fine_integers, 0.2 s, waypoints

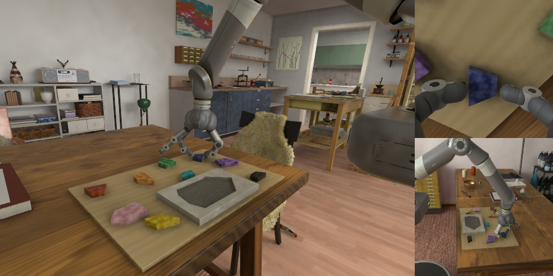R 656 57 784, 3 2 -100, 76 65 4, 40, tips 0 -33 158, 30 124 157, 0 30 160, -30 124 157. Camera 42 543 1070, 73 -63 -27, -64 -77 4
65624,5664,78415,13020,28353,572,3954,0,-3268,15783,3035,12449,15697,0,3016,16014,-3034,12449,15697

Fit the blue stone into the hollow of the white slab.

65632,5669,78313,13018,28354,571,3976,0,-3254,15785,3034,12456,15689,0,3062,16048,-3034,12456,15689
